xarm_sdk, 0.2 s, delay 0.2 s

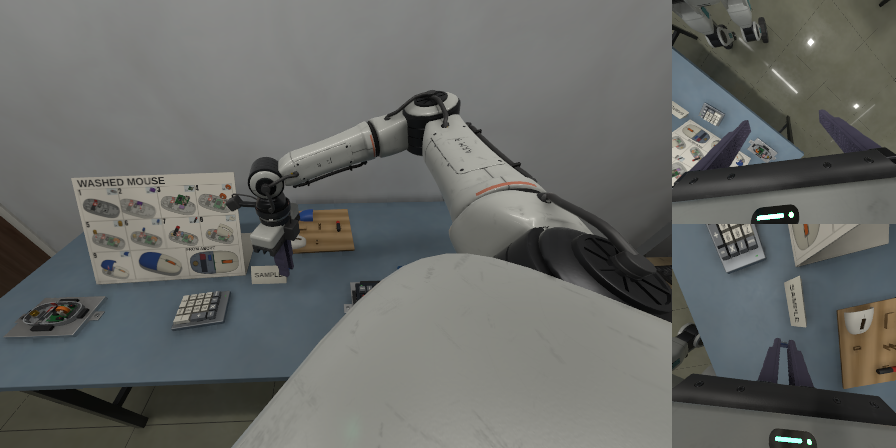R 449 -284 93, 0 0 -100, 36 -93 0, 14. L 518 318 422, 0 0 -100, 0 100 0, 128. Base. Head -52 40. Camera 121 -68 551, 47 -61 -64, -79 -61 0
right.set_servo_cartesian([448.5, -283.5, 93.5, -179.9, -0.2, 20.8])
right.set_gripper_position(91)
left.set_servo_cartesian([518.4, 317.7, 421.6, 179.9, 0.1, -180.0])
left.set_gripper_position(850)
base.move(0.0, 0.0, 0.0)
head.move(-52.4, 39.9)

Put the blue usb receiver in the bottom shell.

right.set_servo_cartesian([449.6, -281.7, 92.6, -179.9, 0.0, 20.9])
right.set_gripper_position(63)
left.set_servo_cartesian([518.4, 319.5, 421.2, 180.0, 0.0, -179.9])
base.move(37.7, 2.8, 9.0)
